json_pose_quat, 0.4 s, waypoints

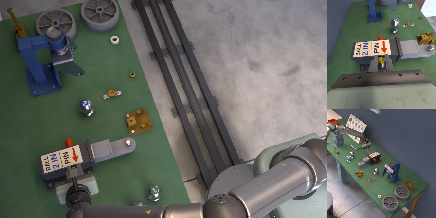R 696 -223 112, 0 -78 -63, -100 1 0, 19. Base. Camera 600 132 1239, -19 -37 -91, -94 32 6
{"arm": {"position": [0.696, -0.223, 0.112], "rotation": [0.305, 0.636, -0.640, 0.305], "gripper": 0.019}, "base": [0.000, 0.000, 0.000]}

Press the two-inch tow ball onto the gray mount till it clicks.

{"arm": {"position": [0.696, -0.218, 0.123], "rotation": [0.302, 0.641, -0.635, 0.308], "gripper": 0.033}}
